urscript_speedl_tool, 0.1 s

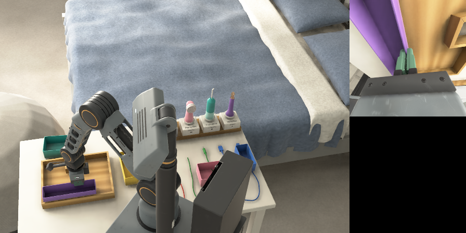R -350 1476 1123, -1 100 0, -21 0 98, 2. Base. Camera 2334, 2 70 72, 100 -3 0

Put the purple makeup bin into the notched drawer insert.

speedl(in_tool([0.003, 0.001, 0.015, 0.00, 0.00, 0.00]), a=5)
rq_move(255)
set_base([0.000, 0.000, 0.00])
